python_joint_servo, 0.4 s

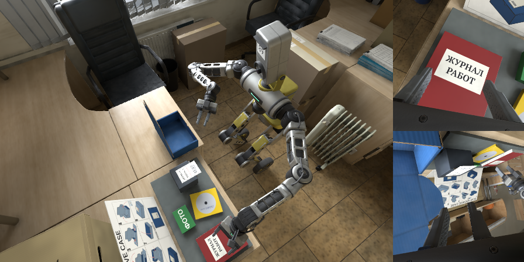R joints 73 45 -65 136 36 -60 -125, 444 -21 950, 72 61 -32, -64 76 0, 30. L joints 91 55 -90 54 82 -57 -165, 641 504 827, 56 13 -82, 23 -97 0, 82. Torso joints 234. Base. Camera 724 488 1806, -23 -47 -85, -87 49 -4
right.servo_j([1.276, 0.791, -1.131, 2.373, 0.634, -1.041, -2.179])
right.gripper.move(0.030)
left.servo_j([1.593, 0.957, -1.575, 0.947, 1.425, -0.997, -2.877])
left.gripper.move(0.082)
torso.move(0.234)
base.move(0.000, 0.000, 0.000)

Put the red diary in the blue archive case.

right.servo_j([1.274, 0.789, -1.133, 2.372, 0.630, -1.042, -2.179])
left.servo_j([1.528, 1.024, -1.618, 1.073, 1.391, -0.906, -2.783])
torso.move(0.235)
